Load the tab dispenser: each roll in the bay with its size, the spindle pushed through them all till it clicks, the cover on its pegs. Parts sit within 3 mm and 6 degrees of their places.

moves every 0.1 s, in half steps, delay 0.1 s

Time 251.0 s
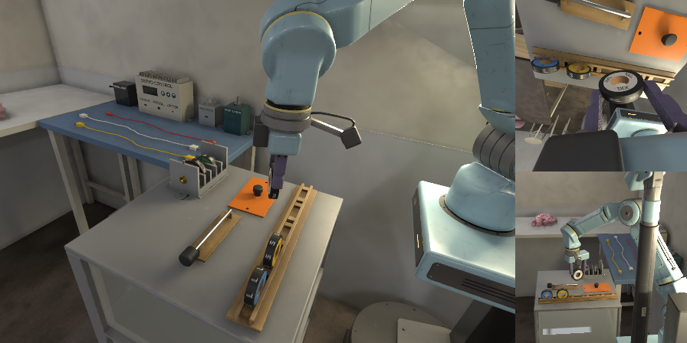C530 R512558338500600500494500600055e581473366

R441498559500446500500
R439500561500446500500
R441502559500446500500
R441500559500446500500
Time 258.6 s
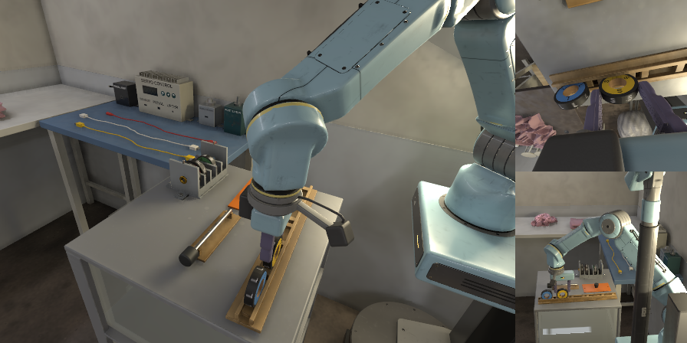C530 R510579318500600500538500593049e572485350

R496446502500484500500
R493436509500472500500
R487428517500462500500
R484432531500454500500
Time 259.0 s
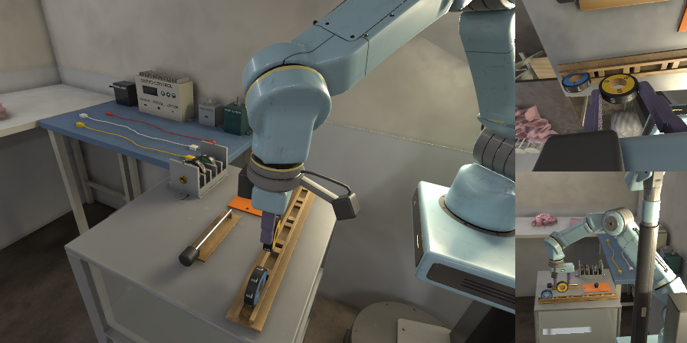C530 R509568319500600500527500596049e574481353

R477452560500450500500
R471478585500450500500
R468494597500450500500
R470498599500450500500
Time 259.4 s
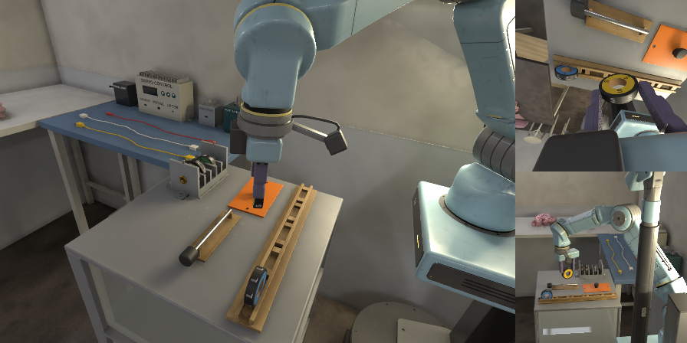C530 R505558331500600500492500600049e575479362

R470498599500450500500
R470500599500452500500
R472500599500452500500
R472500603500450500500
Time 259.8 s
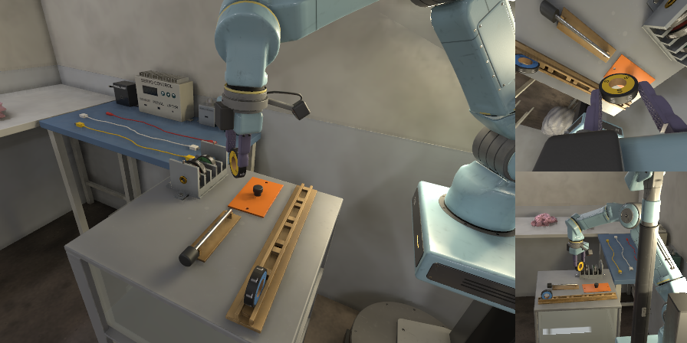C530 R498558352500600500456500590049e572480375

R470500605500450500500
R470500599500452500500
R471500593500454500500
R475502584500458502500
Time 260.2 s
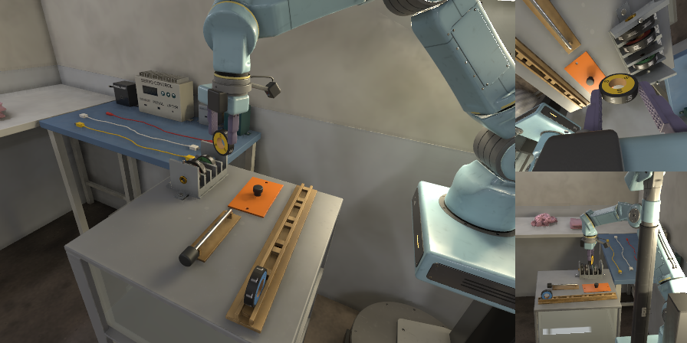C530 R492557374500600500426500567049e569484387

R480504570500466502500
R482508556500472500500
R487514533500484500500
R489516517
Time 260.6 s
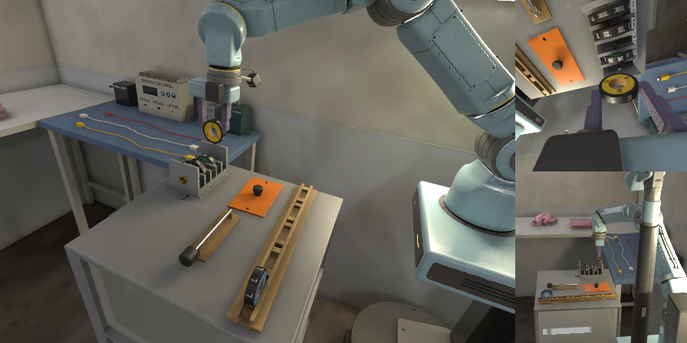C530 R487558390500600500411500545049e566488396

R493510507
hold
hold
hold
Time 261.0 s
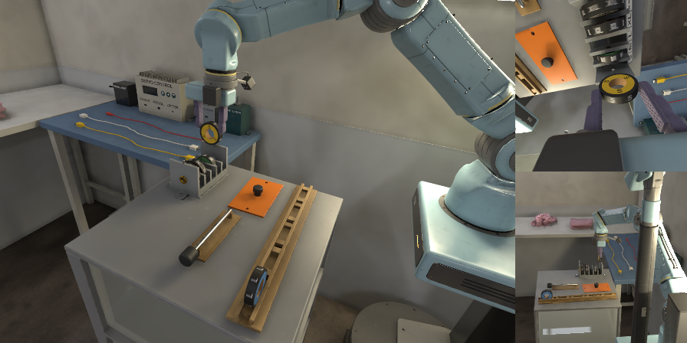C530 R485561392500600500410500543049e565490397

hold
R500514498500498500500
R500532496
R498550496
R498558498
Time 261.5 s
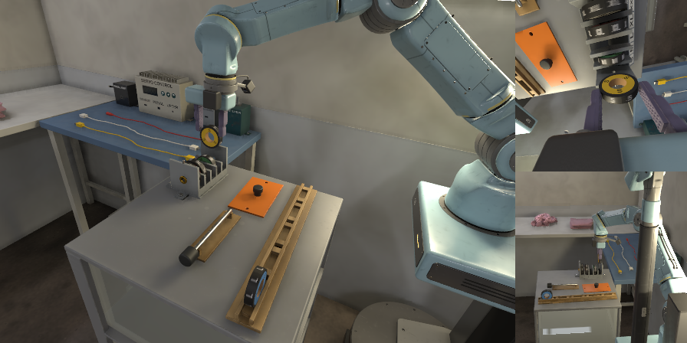C530 R485564392500600500410500543049e564491397

R500552500
R500542500
R500530500
R500524500
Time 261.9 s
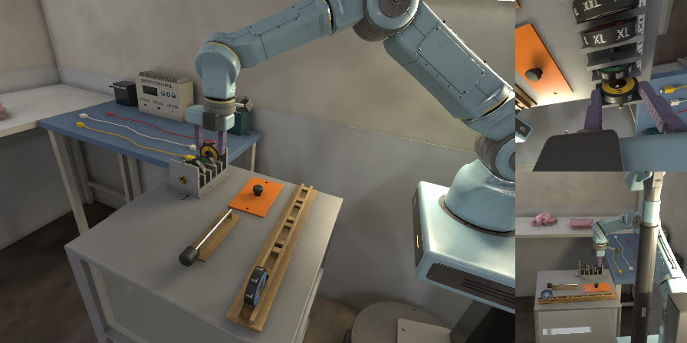C530 R485575392500600500410500543049e561495398

R502512500
R502504500500500500515
R500502500500500498509
hold
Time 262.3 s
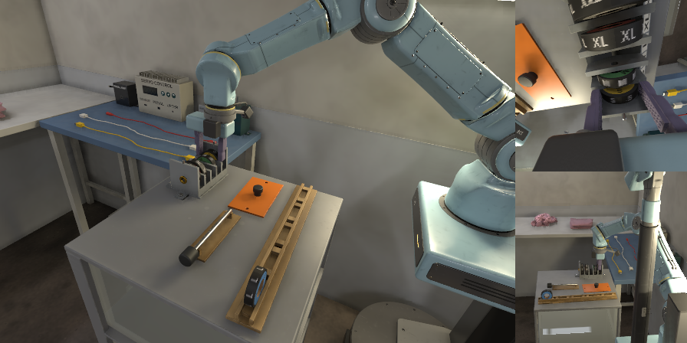C530 R485578392500600500410500543053e561496398

hold
hold
hold
R500484502
R502462500500502502500
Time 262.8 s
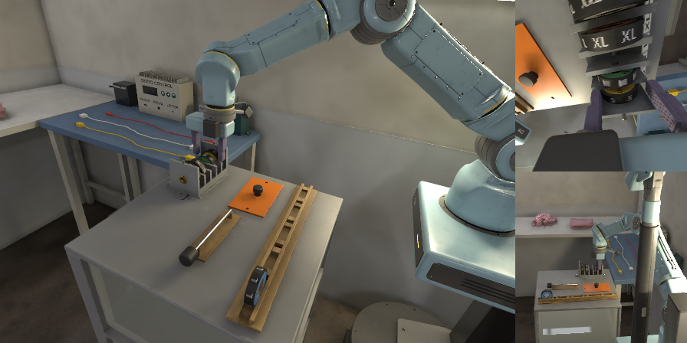C530 R485578392500600500410500543058e560497398

R511440491500512502500
R520434474500522500500
R521454442500536500500
R521484412500546500500
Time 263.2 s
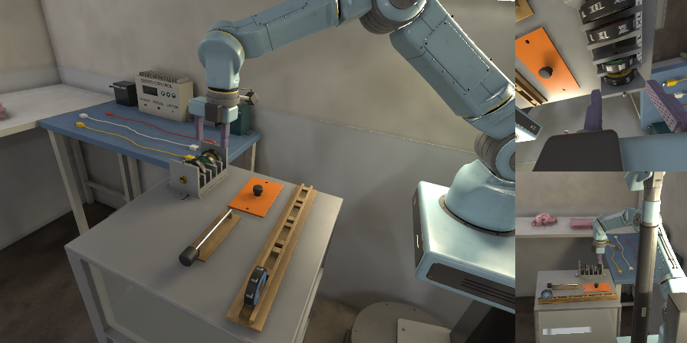C530 R487567389500600500414500550058e565490396

R520502394500550498500
R519502390500552498500
R521502390500552500500
R521500390500552500500
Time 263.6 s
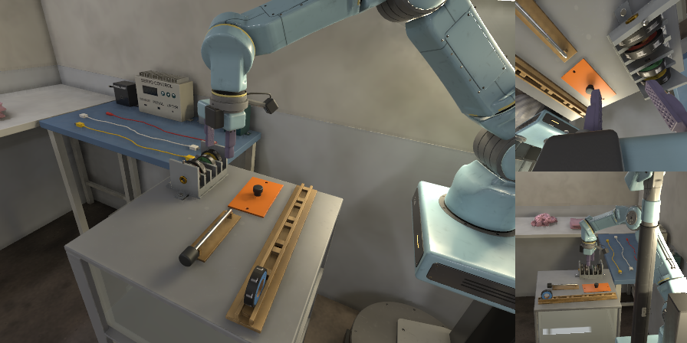C530 R492565369500600500437500578058e567485383

R521502390500550500500
R521504390500550500500e503500440
R521506388500552500500
R519508390500552500500
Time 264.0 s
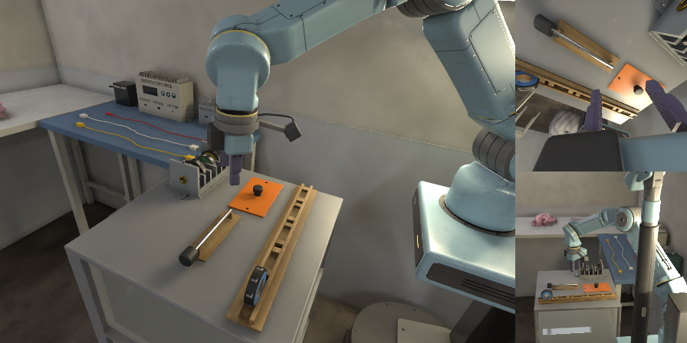C530 R496566344500600500471500596058e568484369

R519508386500552500500
R521504386500550500500
R522502394500548500500
R517504408500542500500
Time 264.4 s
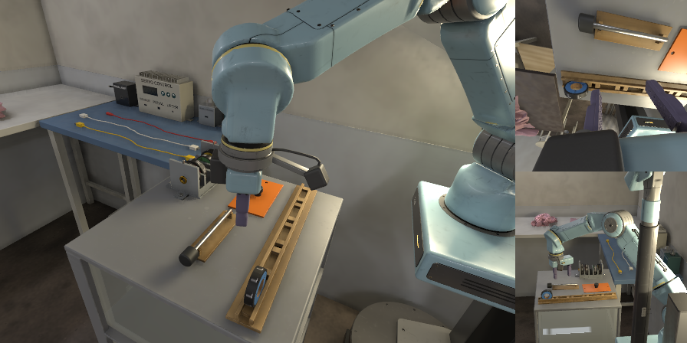C530 R501567320500600500509500600058e569486354

R514508425500536500500
R509510443498528500500
R505516467498516498500
R501518486
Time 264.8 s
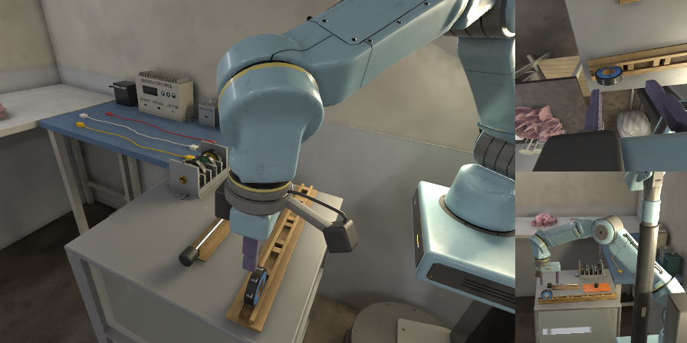C530 R504568304500600500536500593058e570490343

R500514498500500500500
hold
hold
hold
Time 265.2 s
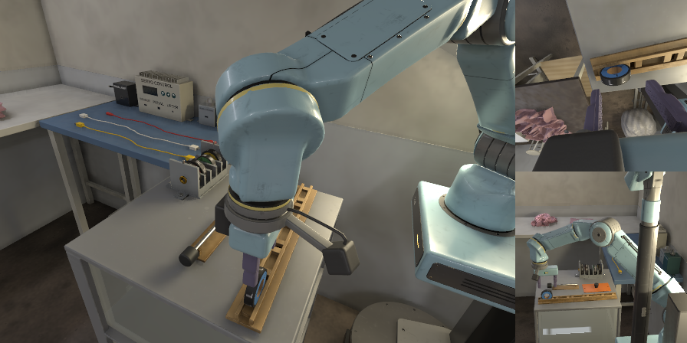C530 R504571302500600500538500592058e570492341

hold
R500510500
R500522500
R498532500
R498532500
